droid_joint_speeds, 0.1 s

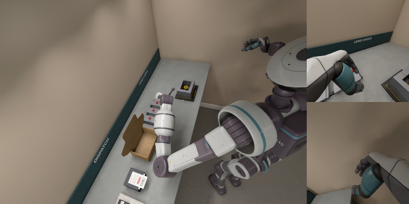R joints 82 92 -83 132 21 -51 147, 611 -427 366, 71 45 -54, 54 -84 0, 43, tips 22 26 153, 34 90 154, 9 89 155. L joints 19 49 -16 118 30 -68 77, 643 310 139, 24 -43 -87, -84 -54 3, 22, tips 22 -28 153, 22 -87 155, 9 -54 93. Torso joints 564. Base. Camera -195 592 1204, 62 -13 -77, -39 -90 -17

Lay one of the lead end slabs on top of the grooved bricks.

[-0.01, -0.01, -0.02, -0.01, -0.01, 0.00, 0.01, 0.64, 0.000, 0.000, 0.000, 0.000, 0.000, 0.000, 0.000, 0.000, 0.000, -0.34, -0.03, 0.24, 0.13, -0.42, -0.05, 0.58, 0.82, 0.000, 0.000, 0.000, 0.000, 0.000, 0.000, 0.000, 0.000, 0.000, 0.005, 0.000, 0.000, 0.00]
